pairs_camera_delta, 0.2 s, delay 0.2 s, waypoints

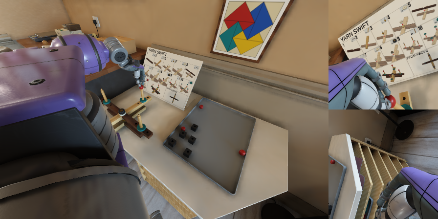R 76 433 277, -23 -56 79, 74 42 52, 4, tips 15 37 125, 21 56 125, 4 56 125, -12 57 122. L -129 -141 628, 0 72 70, -33 66 -68, 5, tips 15 -37 125, 23 -57 125, 6 -57 125, -10 -40 66. Base. Head 63 44. Camera 516, 0 -72 -70

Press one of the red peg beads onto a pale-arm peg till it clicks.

R: position x=+0 y=+0 z=+0 rotation rx=+0.0 ry=-0.4 rz=-0.3 grip=-1 thumb thumb_x=+1 thumb_y=+1 thumb_z=-1 index index_x=+0 index_y=+0 index_z=+0 middle middle_x=+0 middle_y=+0 middle_z=+0 ring ring_x=+0 ring_y=+0 ring_z=+0 | L: position x=+1 y=+9 z=+10 rotation rx=-0.1 ry=+0.0 rz=+0.0 grip=+1 thumb thumb_x=+0 thumb_y=+1 thumb_z=+0 index index_x=+0 index_y=+0 index_z=+0 middle middle_x=+0 middle_y=+0 middle_z=+0 ring ring_x=+0 ring_y=+0 ring_z=+1 | base forward=+0 left=+0 turn_left=+0.0
